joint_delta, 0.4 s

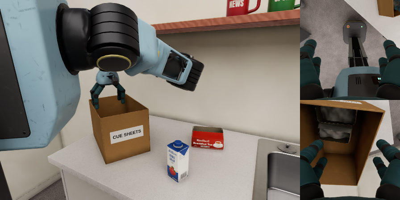R joints 57 47 -55 120 -111 101 125, 440 -156 239, 14 7 -99, -45 89 0, 91, tips 19 -54 131, 19 54 131, -19 54 131, -19 -54 131. L joints 131 37 -86 112 -48 102 -9, 319 92 483, 0 0 -100, 0 -100 0, 112, tips 19 66 131, 19 -66 131, -19 -66 131, -19 66 131. Torso joints 887. Camera -282 -272 454, 95 -7 -29, -8 -100 -4

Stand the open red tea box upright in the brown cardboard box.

R443720569512609431226501t500499500i500501500m500500500r500499500 L500500500499500501499500
